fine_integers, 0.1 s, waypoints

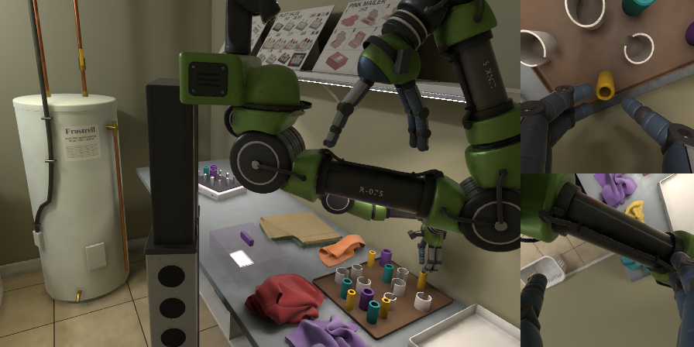R 232 -344 1480, 0 0 -100, 100 0 0, 126, tips 0 -75 146, 12 74 147, -12 74 147. L 710 88 949, 0 0 -100, 15 99 0, 30, tips 0 24 146, 12 -23 146, -12 -23 147. Base. Camera -27 -843 1590, 14 94 -32, 99 -14 5
23238,-34376,147959,-22201,-22198,29,12610,0,-7484,14559,1151,7361,14675,-1152,7361,14675,70991,8762,94935,-2318,-31303,53,2964,0,2391,14569,1151,-2288,14618,-1151,-2278,14662,0,0,0

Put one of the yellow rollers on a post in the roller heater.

23291,-34440,147936,-22204,-22202,32,12610,0,-7483,14560,1152,7360,14675,-1152,7360,14675,71051,8662,94134,-2331,-31274,82,2919,0,2379,14590,1151,-2323,14627,-1152,-2349,14687,29,-44,-2
